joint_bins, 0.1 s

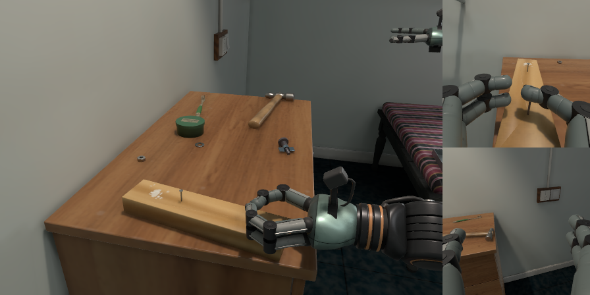R joints 2 24 91 103 -32 11, 624 -257 1172, 85 53 -7, 53 -85 1, 126, tips 0 -75 146, 12 74 147, -12 74 147. L joints -44 30 90 -97 -53 -125, 291 562 1019, 77 64 -7, 64 -77 0, 10, tips 0 14 129, 12 -13 131, -12 -13 130. Torso joints 944. Camera -17 803 1311, 76 -48 -44, -53 -85 1

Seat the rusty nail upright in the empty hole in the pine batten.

128 128 128 128 128 128 255 128 128 128 128 128 128 128 128 128 129 127 126 126 128 130 21 128 128 128 128 128 128 128 128 128 128
